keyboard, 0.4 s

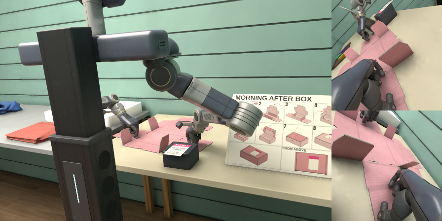R 82 531 1294, -2 99 10, -26 -10 96, 24, tips 17 21 106, 16 76 107, 6 44 74, -10 40 66, -21 39 60. L -236 531 1502, 7 100 -5, -80 9 59, 28, tips 16 -17 106, 16 -77 107, 6 -44 74, -10 -40 66, -21 -39 60. Base. Camera 532, -2 25 97, 100 8 0

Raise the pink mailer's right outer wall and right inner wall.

R> d16 r22 s13 z7 thumb 0 -2 0 L> d2 r23 s1
